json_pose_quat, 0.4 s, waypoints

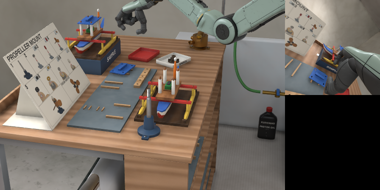R 830 -212 209, 13 -7 -99, 99 -2 13, 32, tips 21 21 133, 21 91 135, 8 53 90, -13 48 80. Base. Camera -31 1499 804, 39 -82 -42, -91 -42 -1
{"arm": {"position": [0.830, -0.212, 0.209], "rotation": [0.072, 0.712, 0.698, 0.022], "gripper": 0.032, "thumb": [0.021, 0.021, 0.133], "index": [0.021, 0.091, 0.135], "middle": [0.008, 0.053, 0.090], "ring": [-0.013, 0.048, 0.080]}, "base": [0.000, 0.000, 0.000]}

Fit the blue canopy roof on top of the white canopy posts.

{"arm": {"position": [0.891, -0.238, 0.211], "rotation": [0.032, 0.700, 0.713, -0.030], "gripper": 0.024, "thumb": [0.022, 0.027, 0.129], "index": [0.022, 0.085, 0.131]}}
